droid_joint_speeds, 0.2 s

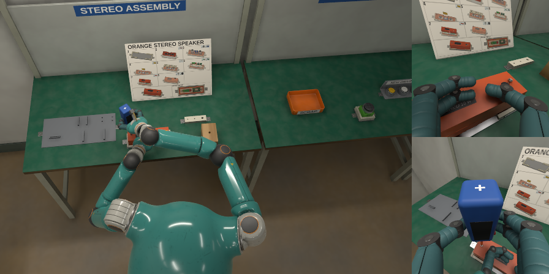R joints 120 4 -58 78 34 -69 143, 523 339 218, 62 61 -50, 71 -70 3, 35, tips 0 -25 144, 12 27 146, -12 27 146. L joints 33 33 5 137 -163 69 -70, 559 248 71, 92 -14 -37, -15 -99 0, 14, tips 0 16 129, 12 -15 131, -12 -15 130. Torso joints 347. Base. Camera -343 -63 1591, 51 3 -86, 14 -99 5

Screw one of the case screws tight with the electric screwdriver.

[-0.02, -0.01, -0.01, -0.01, -0.01, 0.01, 0.01, 0.84, 0.000, 0.000, 0.000, 0.000, 0.000, 0.000, 0.000, 0.000, 0.000, -0.03, -0.17, 0.08, -0.01, 0.01, -0.03, -0.20, 0.89, 0.000, 0.000, 0.000, 0.000, 0.000, 0.000, 0.000, 0.000, 0.000, -0.001, 0.000, 0.000, 0.00]
